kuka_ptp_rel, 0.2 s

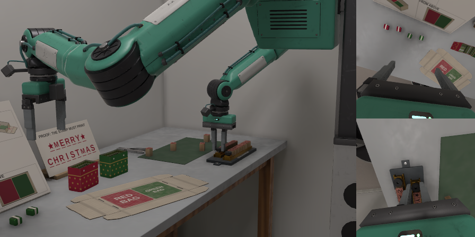R joints 19 65 -68 109 46 -59 -34, 353 -377 47, 1 0 -100, 100 -9 1, 23. L joints 41 42 -46 94 56 -98 36, 593 304 234, 0 0 -100, 0 -100 0, 110. Torso joints 829. Base. Camera -117 1284 486, 35 -92 -19, -94 -35 -1

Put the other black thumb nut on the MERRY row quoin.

R: PTP_REL {A1 -2.10, A2 -0.52, A3 2.88, A4 -0.16, A5 -0.17, A6 -1.06, A7 15.14}
R: GRIP(16.5)
